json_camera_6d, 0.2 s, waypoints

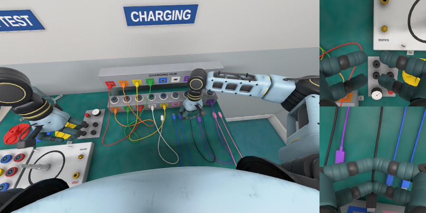R 159 57 561, 7 72 69, -96 22 -14, 0, tips 19 -5 108, 19 5 109, -19 5 108, -19 -6 109. L -322 110 388, 2 70 72, -100 8 -5, 14, tips 19 15 109, 19 -15 109, -19 -15 109, -19 15 109. Base. Head -6 57. Camera 1331, 0 -54 -84
{"right": {"position": [0.159, 0.057, 0.561], "rotation": [0.258, 0.655, -0.710, -0.964, 0.224, -0.144], "gripper": 0.000, "thumb": [0.019, -0.005, 0.108], "index": [0.019, 0.005, 0.109], "middle": [-0.019, 0.005, 0.108], "ring": [-0.019, -0.006, 0.109]}, "left": {"position": [-0.322, 0.110, 0.388], "rotation": [0.096, 0.714, -0.694, -0.995, 0.084, -0.051], "gripper": 0.014, "thumb": [0.019, 0.015, 0.109], "index": [0.019, -0.015, 0.109], "middle": [-0.019, -0.015, 0.109], "ring": [-0.019, 0.015, 0.109]}, "base": [0.000, 0.000, 0.000], "head": [-0.099, 1.001]}

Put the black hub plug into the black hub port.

{"right": {"position": [0.165, 0.040, 0.544], "rotation": [0.258, 0.654, -0.711, -0.964, 0.224, -0.144], "gripper": 0.000, "thumb": [0.019, 0.003, 0.102], "index": [0.019, -0.008, 0.098], "middle": [-0.019, -0.007, 0.098], "ring": [-0.019, 0.006, 0.099]}, "left": {"position": [-0.322, 0.110, 0.388], "rotation": [0.096, 0.714, -0.693, -0.995, 0.084, -0.052], "gripper": 0.014, "thumb": [0.019, 0.015, 0.109], "index": [0.019, -0.015, 0.109], "middle": [-0.019, -0.015, 0.109], "ring": [-0.019, 0.015, 0.109]}, "base": [0.000, 0.000, 0.000], "head": [-0.098, 1.001]}
